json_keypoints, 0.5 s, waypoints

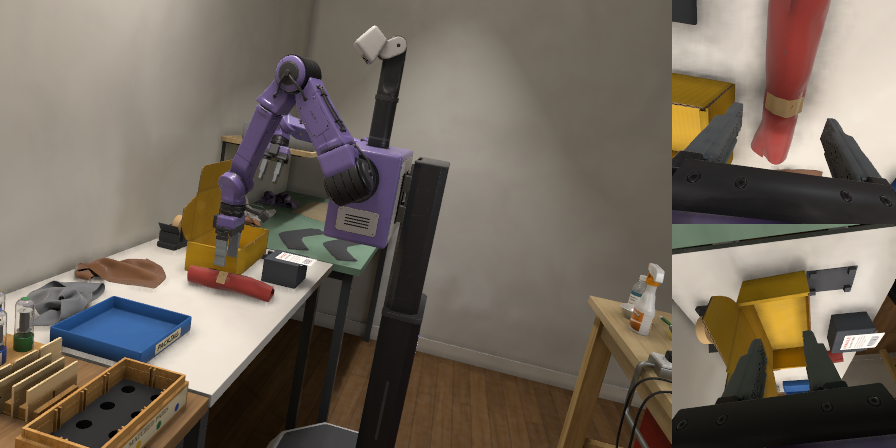R 460 -300 261, 2 42 -91, -100 -6 -5, 41. L 389 158 96, 0 0 -100, -6 100 0, 86. Base. Camera -161 1491 554, 19 -96 -22, -96 -23 17
{"right": {"points": [457.5, -351.0, 369.3, 490.6, -298.2, 262.3, 429.8, -302.1, 259.0]}, "left": {"points": [388.3, 158.4, 215.8, 385.6, 211.3, 95.8, 392.0, 105.5, 95.8]}, "base": [0.0, 0.0, 0.000]}

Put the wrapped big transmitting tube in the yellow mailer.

{"right": {"points": [457.9, -350.4, 369.5, 491.0, -297.8, 262.4, 430.1, -301.8, 259.1]}, "left": {"points": [410.7, 157.9, 176.0, 408.1, 208.3, 55.9, 414.3, 107.4, 56.0]}}
